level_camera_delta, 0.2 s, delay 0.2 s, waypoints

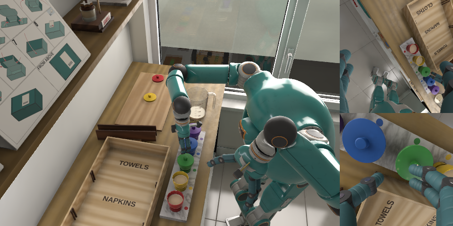R 25 1039 919, 1 100 -2, 24 -2 -97, 37, tips 0 -27 146, 12 26 147, -12 27 146. L 143 731 508, -38 92 7, -63 -31 71, 126, tips 0 75 145, 12 -74 147, -12 -74 147. Base. Camera 1170, -2 67 74, 100 3 0

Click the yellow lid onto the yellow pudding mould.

R481503551500500499502t500499500i500501500m500501500 L498501500500500500500 B499500500
